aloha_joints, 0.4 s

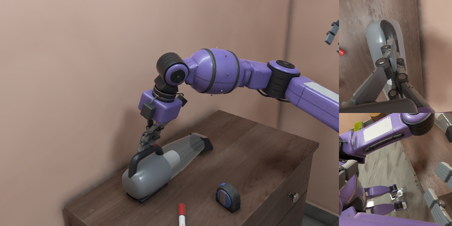R joints 95 77 7 123 -43 91 41, 329 -95 1343, 5 76 -65, 81 -41 -42, 128. L joints 130 9 93 84 94 87 -150, 684 426 1120, 29 19 -94, 95 5 31, 0. Torso joints 408. Camera 19 1019 1676, 61 -64 -46, -74 -67 -5
[2.277, 0.151, 1.627, 1.461, 1.644, 1.517, -2.624, 0.00, 1.655, 1.338, 0.122, 2.153, -0.756, 1.586, 0.711, 1.00, 0.408]

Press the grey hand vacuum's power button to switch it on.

[2.298, 0.153, 1.604, 1.452, 1.619, 1.538, -2.618, 0.00, 1.657, 1.340, 0.125, 2.154, -0.753, 1.586, 0.713, 1.00, 0.408]
